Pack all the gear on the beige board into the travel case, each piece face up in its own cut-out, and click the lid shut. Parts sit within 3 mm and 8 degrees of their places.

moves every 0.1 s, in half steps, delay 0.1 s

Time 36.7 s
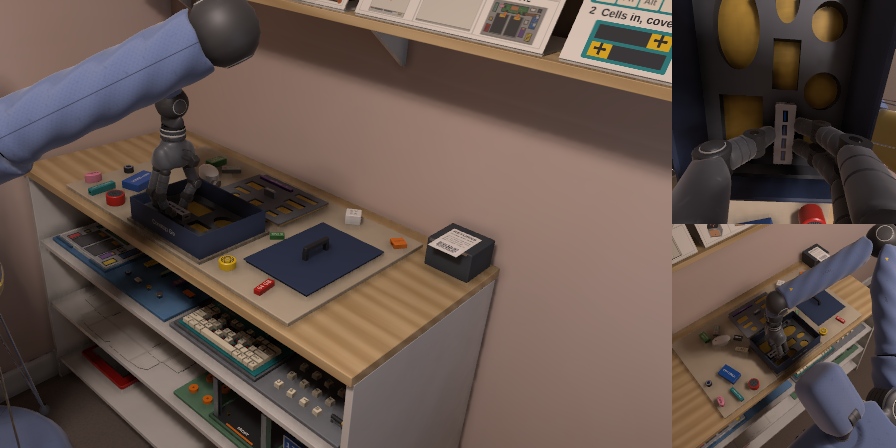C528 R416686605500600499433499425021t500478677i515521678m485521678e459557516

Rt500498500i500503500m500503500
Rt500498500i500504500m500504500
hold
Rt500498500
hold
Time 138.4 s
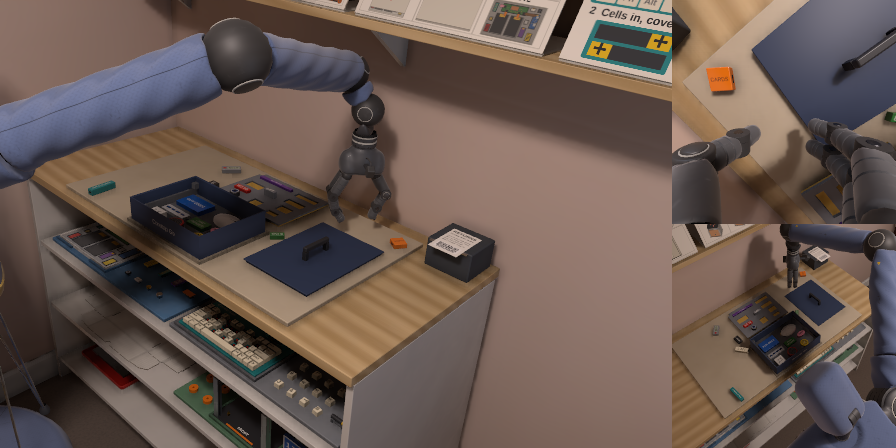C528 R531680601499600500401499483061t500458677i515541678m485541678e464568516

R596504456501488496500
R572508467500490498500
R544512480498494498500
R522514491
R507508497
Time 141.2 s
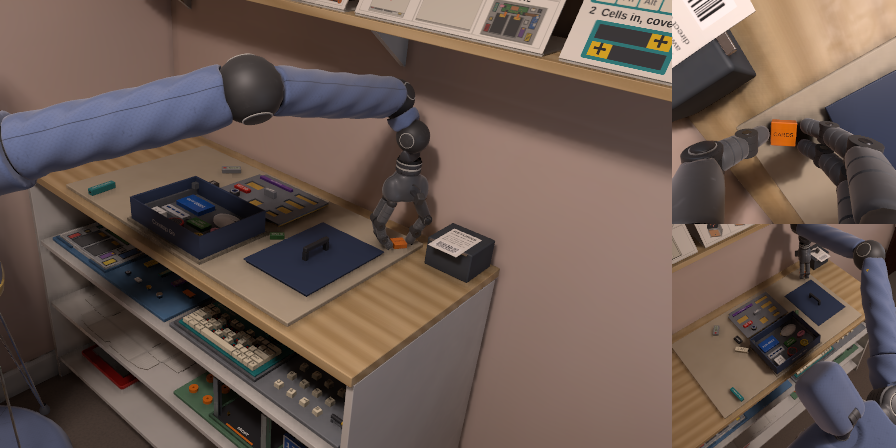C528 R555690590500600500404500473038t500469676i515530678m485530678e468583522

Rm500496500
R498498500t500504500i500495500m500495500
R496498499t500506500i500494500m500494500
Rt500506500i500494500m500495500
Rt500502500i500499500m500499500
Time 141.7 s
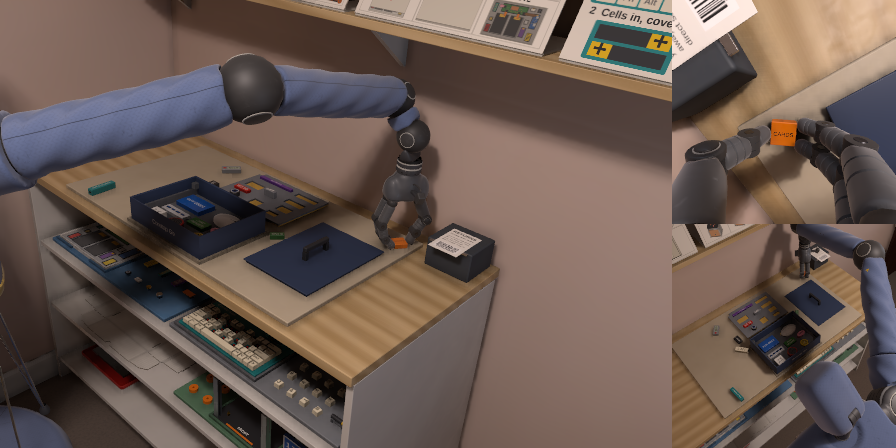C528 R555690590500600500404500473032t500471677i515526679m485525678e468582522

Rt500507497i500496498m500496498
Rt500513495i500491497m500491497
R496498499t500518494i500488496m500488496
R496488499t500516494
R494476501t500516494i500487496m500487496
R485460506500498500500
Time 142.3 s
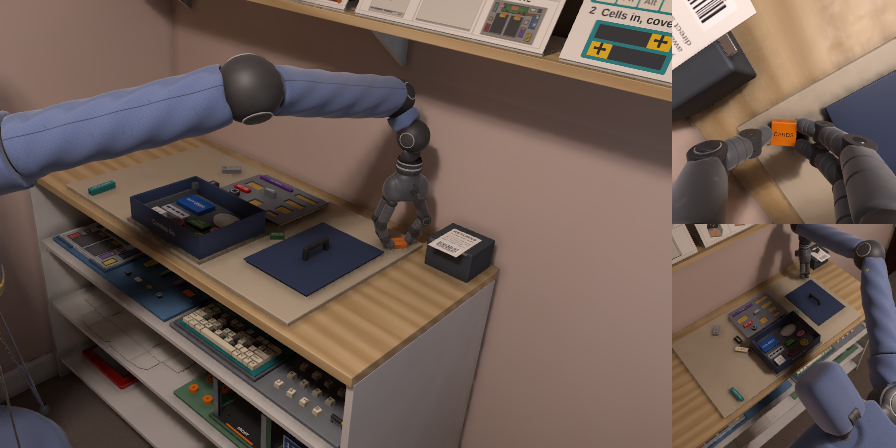C528 R555689590500600500404500473029t500474676i515525678m485524678e468582522

R470452512500496500500
R444460522500490500500
R418474530500486500500
R399486539500482500500
R386492545500480502500
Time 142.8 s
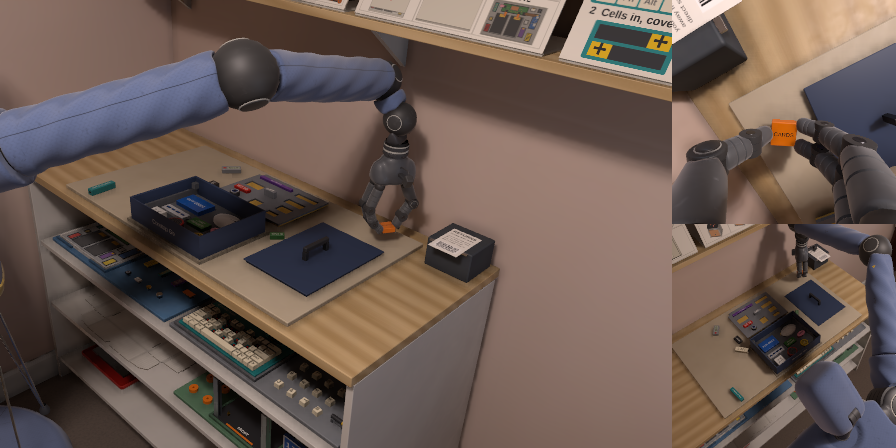C528 R545681594501600500406501467028t500474676i515525678m485524678e467574516

R379496550500478502500e493480491
R377496550500478502500e492480497
R379496548500478502500e493486503
R379496548500480502500e495490509
R379496550500478502500e494490515
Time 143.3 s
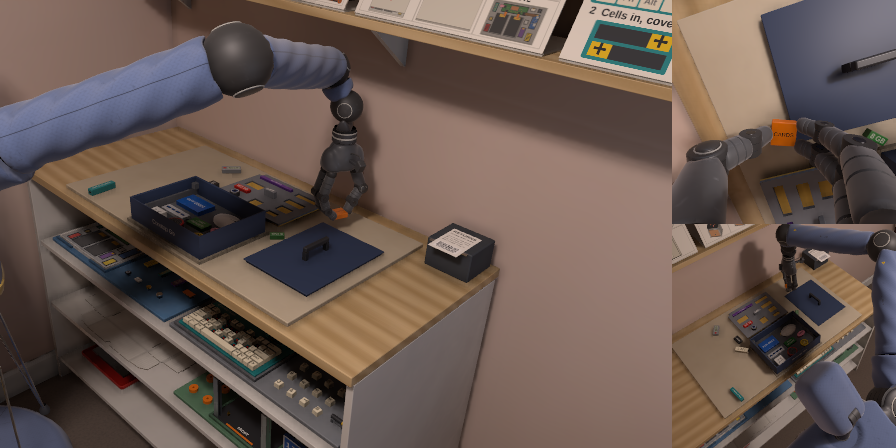C528 R518680606501600500413501451028t500474676i515525678m485524678e464567512

R379496550502478502500e493490519
R379496550502478502500
R379496548500478502500
R381496548500478502500
R390498546500480502500e490494539
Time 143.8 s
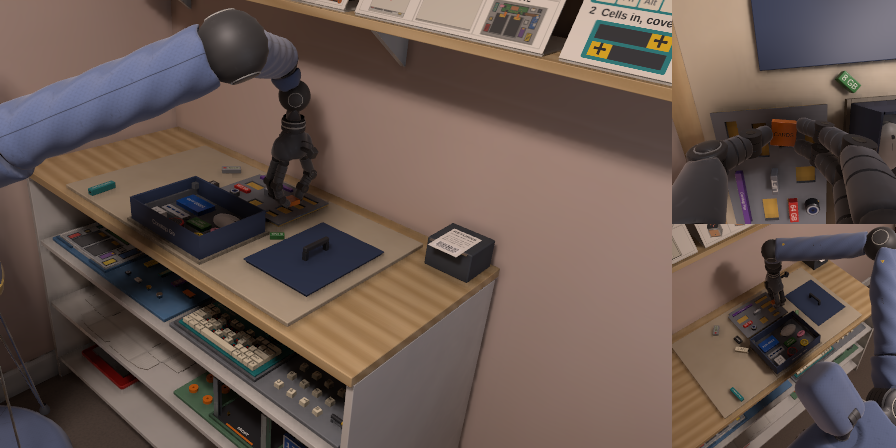C528 R483680620501600500426501433028t500474676i515525678m485524678e462563517

R407506536500484502500e493500535
R431512528502488502500e496506528
R459516516
R481512507500498502500
R491506503
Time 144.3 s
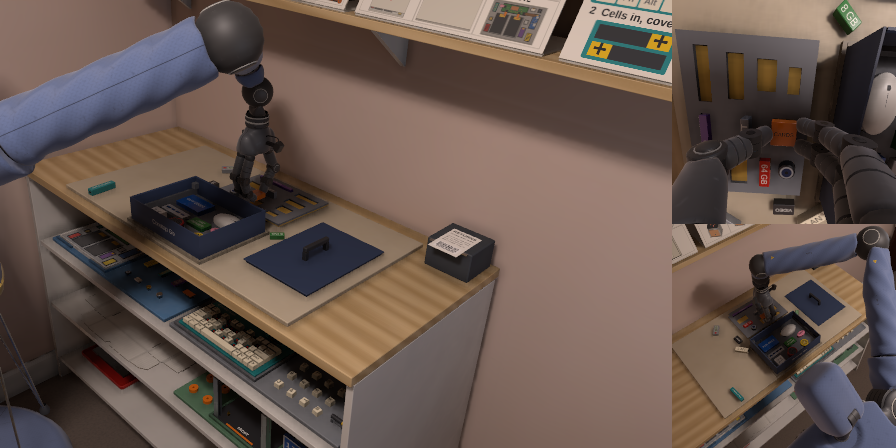C528 R463683629500600500435500424028t500474676i515525678m485524678e460562524

hold
hold
hold
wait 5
R500498500
hold
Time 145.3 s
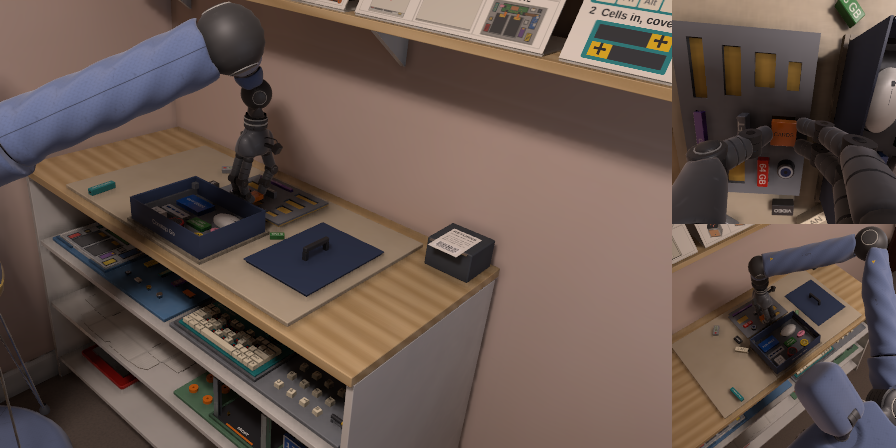C528 R462684629500600500435500424028t500474676i515525678m485524678e460563525

hold
hold
R498498500502500498500
R498502500
R498504500
R498506502
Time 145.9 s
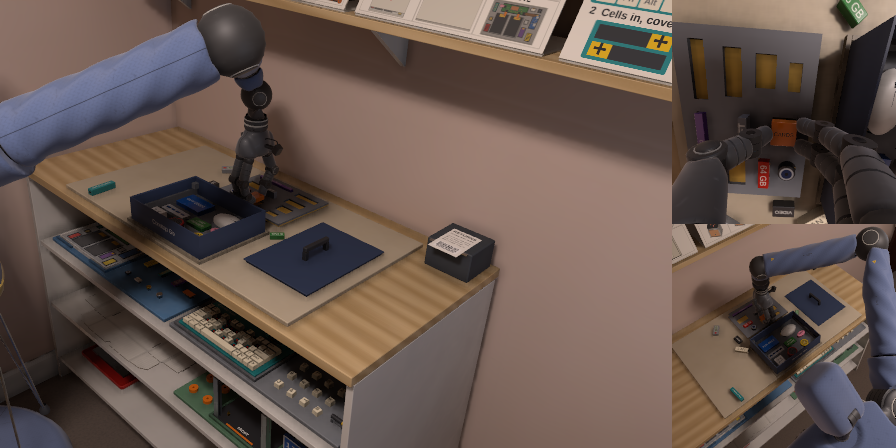C528 R462684629500600501435501424028t500474676i515525678m485524678e460563524

R498506502
R498504500
hold
R496498499
Rt500515495
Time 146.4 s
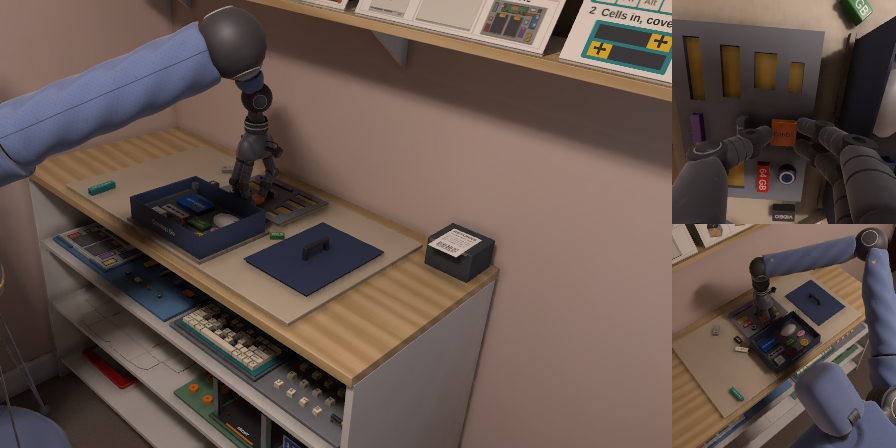C528 R463686629500600501435501424028t500474676i515525678m485524678e461564525

hold
Rt500511497i500490497m500490497
Rt500504499i500497499m500496499
R498498500t500499500i500501500m500501500
Rt500498500i500502500m500502500
Rt500497500i500503500m500504500
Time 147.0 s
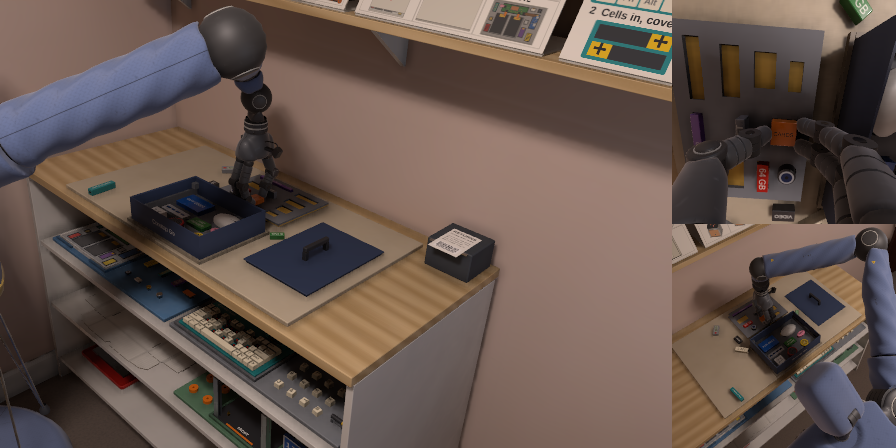C528 R462686629500600501435501424031t500472677i515526678m485525678e461564525

Ri500503500
hold
Rm500502500
Rm500501500
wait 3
R498484500
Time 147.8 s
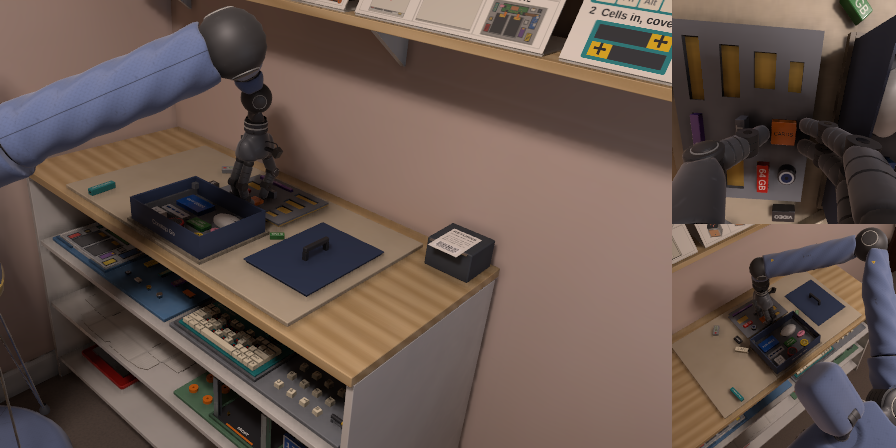C528 R462686629500600501435501424037t500469677i515529678m485529678e461564525

R498472500
R496464501
R496468501
R498478502
hold
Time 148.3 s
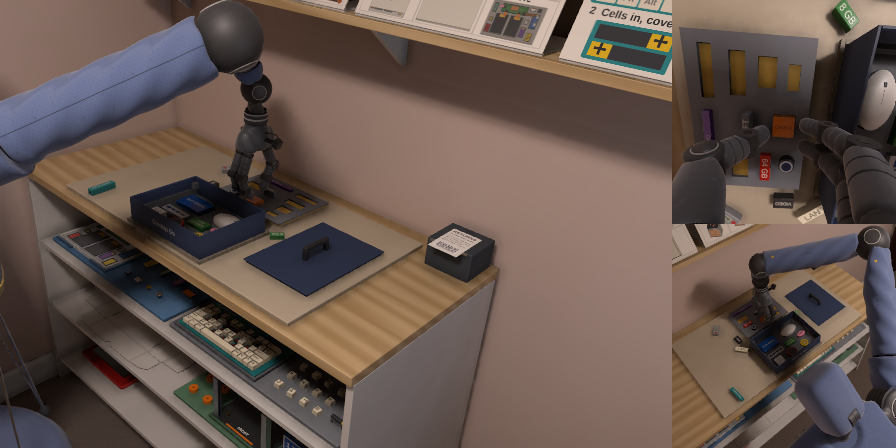C528 R462680629500600501435501424037t500469677i515529678m485529678e460561523

hold
hold
R495496503t500492500i500508500m500508500
R493494509500496498500t500491500i500509500m500509500
R486494528500488498500
R476496549500478500500
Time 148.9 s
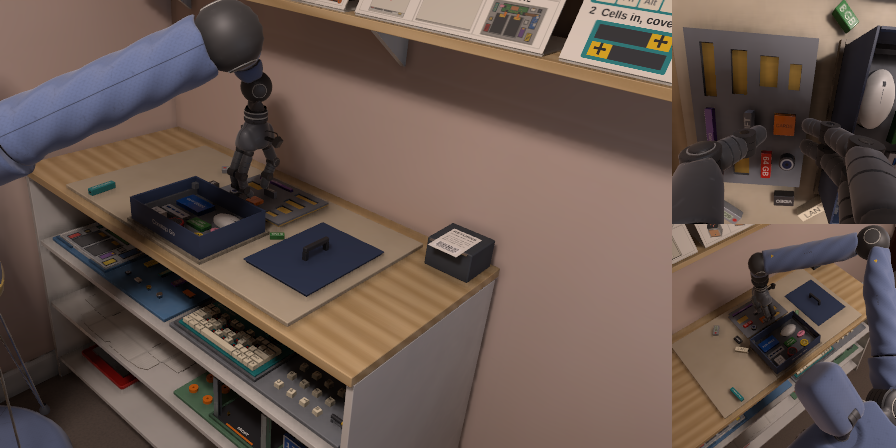C528 R462679630501600501436501423048t500464677i515535679m485535678e459561524

R466500576498466500500e473494581
R459500597498456500500e462494601
R453500610500452500500e457498609
R451502610500450500500e453502608
R453502610502450498500e447504607
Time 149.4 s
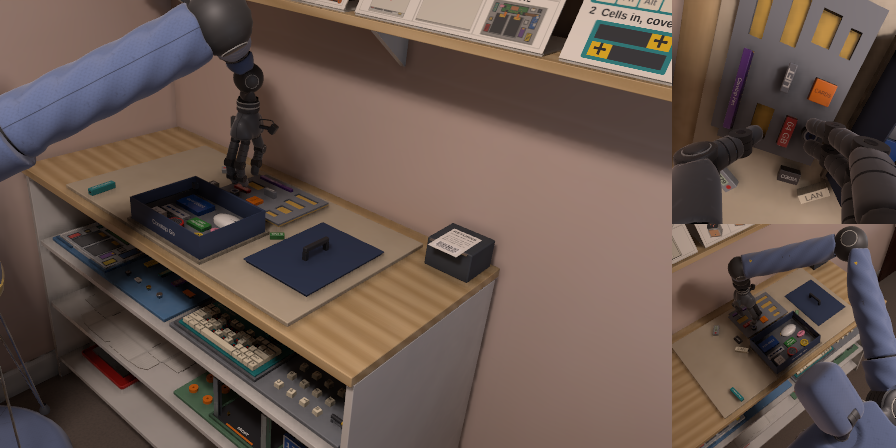C528 R454680651500600500463500407055t500461677i515538678m485538678e451559546

R453502610502450498500e441506606
R453504606502452500500
R457506597500456500500
R467512572500466498500
R476516549502478498500
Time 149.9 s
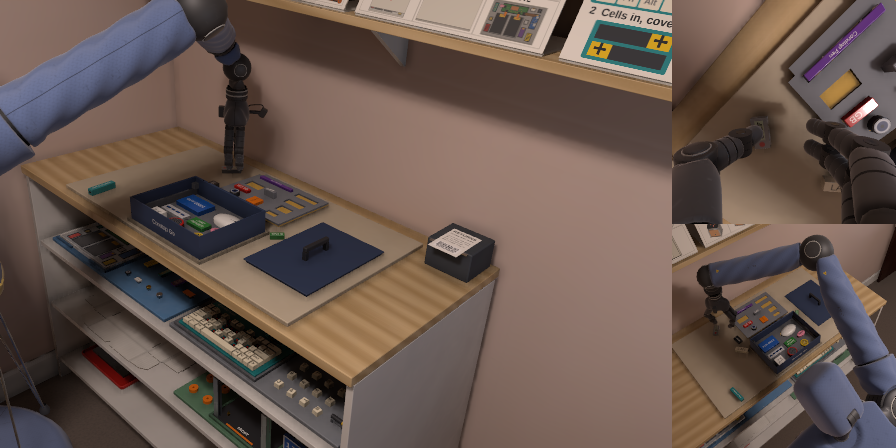C528 R443681679500600499507499400055t500460677i515538678m485538678e435560573

R490514525502488500500
R497508508502496500500
hold
R496498499
hold
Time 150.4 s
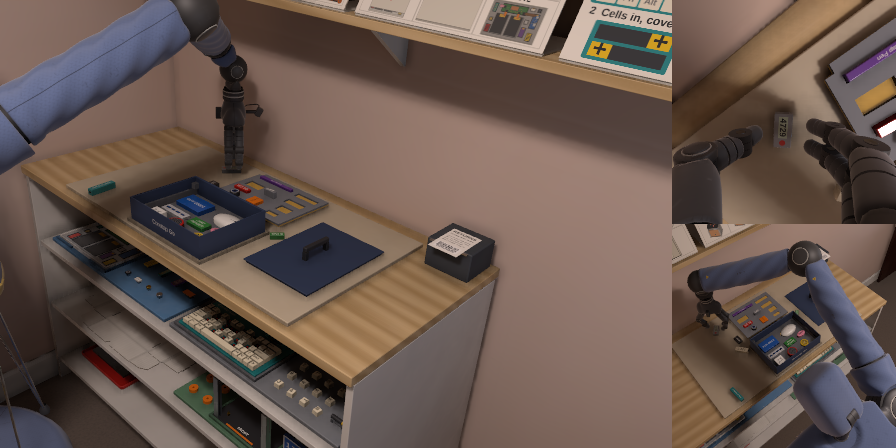C528 R440684685500600499518499402055t500460677i515538678m485538678e431562580

hold
hold
R496502499t500505500i500495500m500495500
R494506499500498500500i500494500
R494510499t500505500m500495500
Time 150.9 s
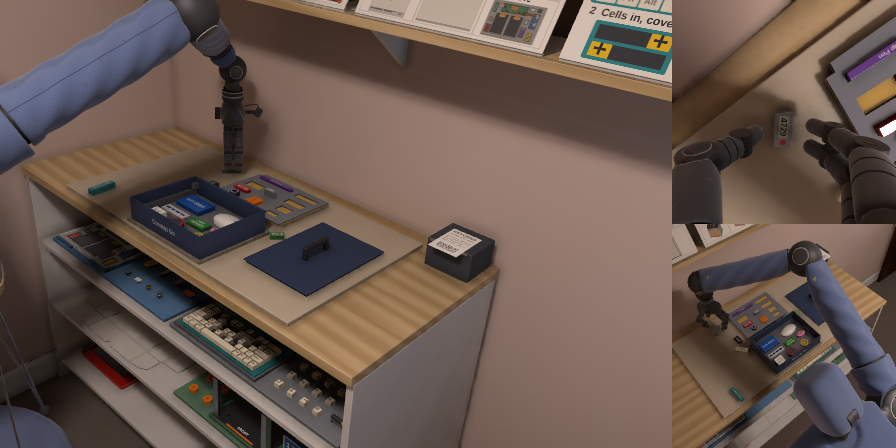C528 R439685686500600500518500402051t500463677i515536678m485536678e432562580

R494514501500498500500t500506500i500494500m500495500
R494518501t500505500i500495500m500495500
R496518499t500504499i500496499m500497499
R496512499t500502500i500498500m500497500
R498506500i500499500
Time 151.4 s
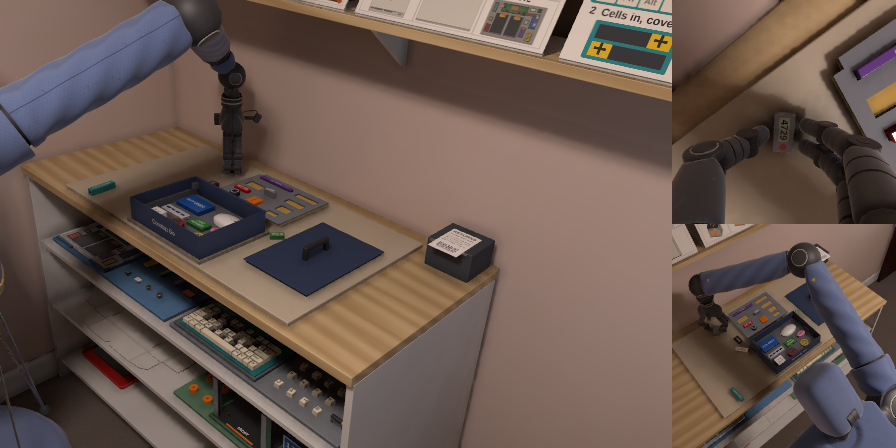C528 R439689686500600500519500402037t500470676i515529678m485530678e432565580

R498502500
R498500500
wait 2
R496498501t500505500i500495500m500495500
hold
R496498501502498500500t500506500i500495500m500495500
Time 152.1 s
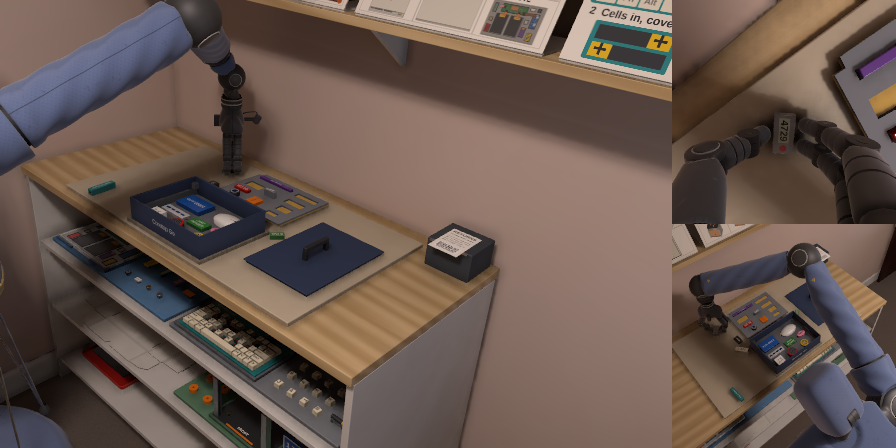C528 R439690686500600500519500402032t500472677i515527678m485526678e433565580

Rt500506500i500495500m500495500
R498498500500500500500t500506500i500495500m500495500
Rt500503499i500498499m500498499
Rt500508496i500493497m500493497
Rt500514494i500489496m500489496
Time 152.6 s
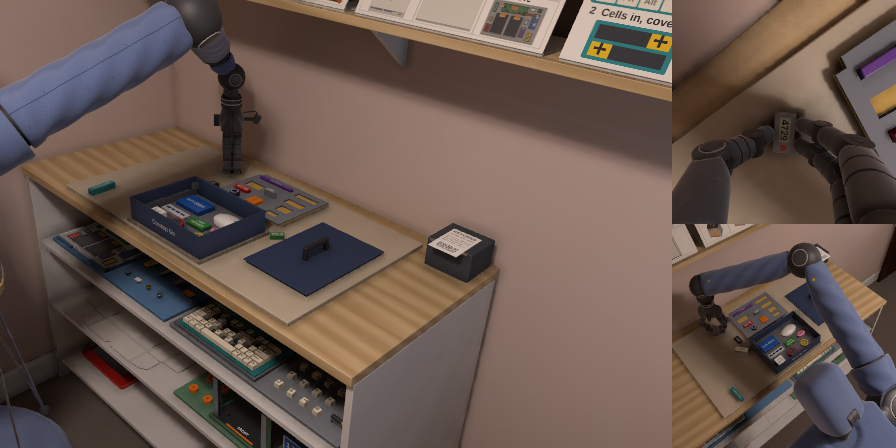C528 R439690686500600500519500402025t500476677i515524678m485523679e433565580

R498496500t500516494i500488496m500488496
R498486500m500488496
R498476498
R503464492500508500500
R511456481500518500500
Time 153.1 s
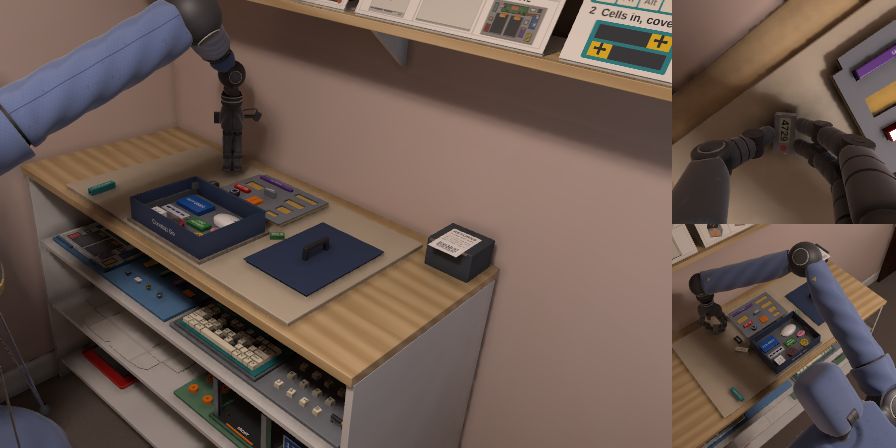C528 R439687685500600500519500402023t500477676i515523678m485522678e433564580

R524462461500534500500
R539474443500550500500
R554488427498564500500
R557494420498570500500e555514432
R555500419498570500500e553518431
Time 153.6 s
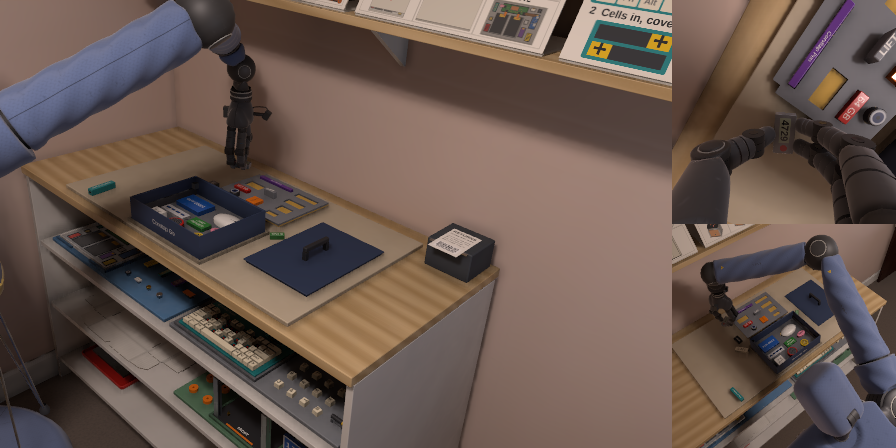C528 R449680672500600501477501403023t500477676i515523678m485522678e441562567

R550502427500564500500e549520435
R539510445498550500500e535522455
R526514464498534500500
R511514481498518500500
R503508492
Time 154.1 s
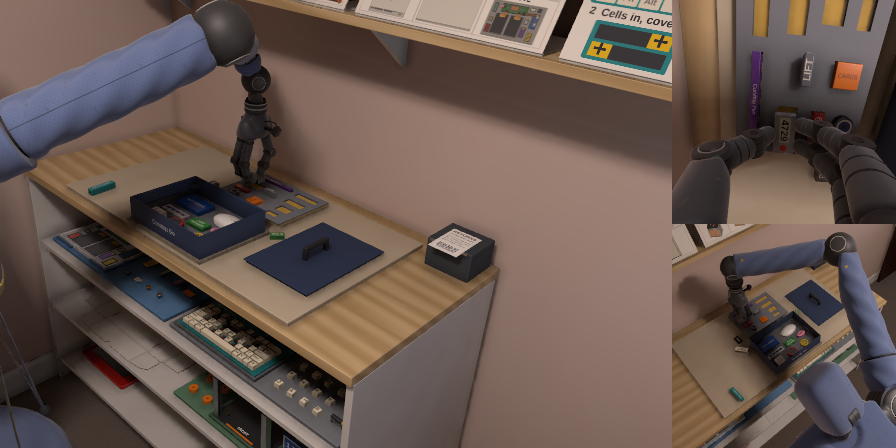C528 R459683657500600501436501423023t500477676i515523678m485522678e452566551

hold
hold
hold
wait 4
R496500501500502500500
R496502501
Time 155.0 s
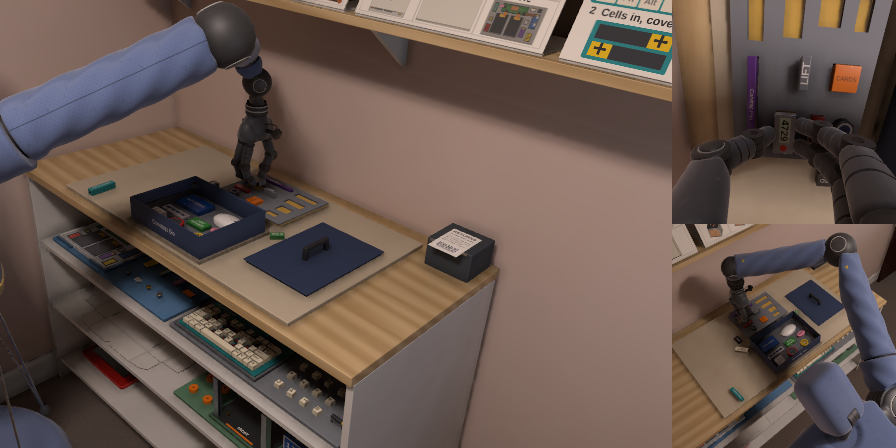C528 R460684656500600500435500424023t500477676i515523678m485522678e453567550

R496504501
R496504499
R496504499
R498504500
hold
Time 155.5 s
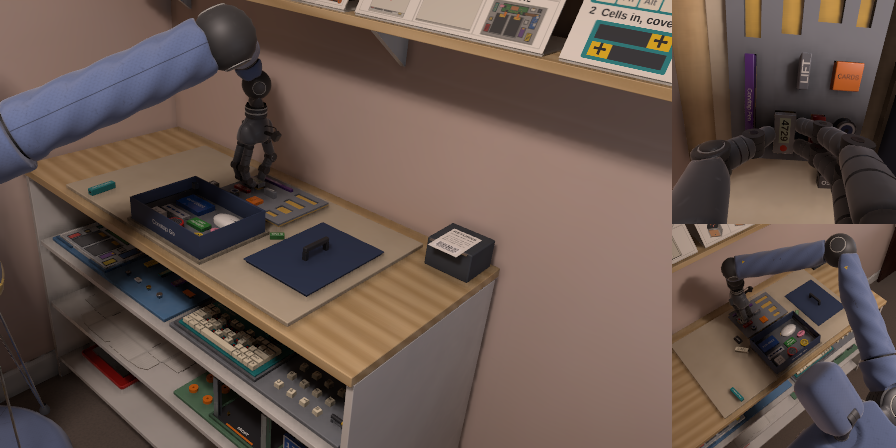C528 R459686656500600500435500424023t500477676i515523678m485522678e453568551

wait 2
Rt500511496i500491497m500491497
Rt500504499i500497499m500497499
Rt500499500i500501500m500501500
Rt500498500i500502500m500502500
Rt500497500i500503500m500503500
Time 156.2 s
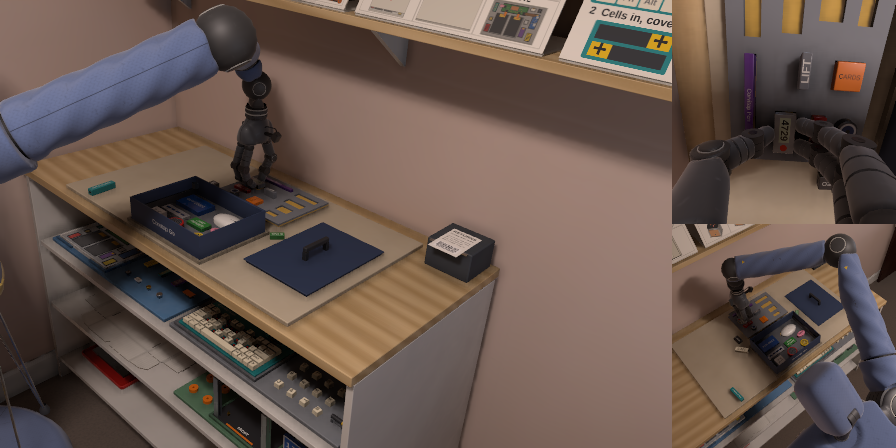C528 R460686656500600500435500424025t500476677i515524678m485524678e454568551

hold
hold
Rt500499500
Rt500499500
Rt500499500
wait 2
R498484502
R498472502
